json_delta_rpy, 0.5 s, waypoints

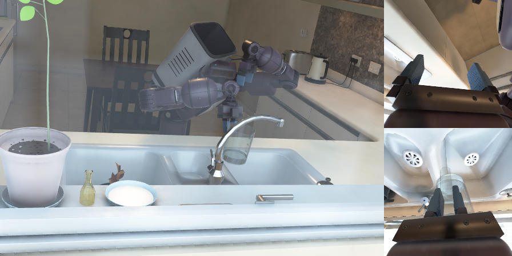R 593 -513 299, 26 -21 -94, 61 79 -1, 22. L 452 -82 411, 0 0 -100, 0 100 0, 94. Camera 1223 -2114 919, -42 84 -35, 86 49 14

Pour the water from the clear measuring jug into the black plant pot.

{"right": {"position": {"x": -107.6, "y": -70.0, "z": 2.6}, "rotation": {"roll": -0.2, "pitch": 0.3, "yaw": 10.4}, "grip": 0.00}, "left": {"position": {"x": -0.5, "y": 0.1, "z": 0.2}, "rotation": {"roll": 0.0, "pitch": -0.1, "yaw": 0.0}}}
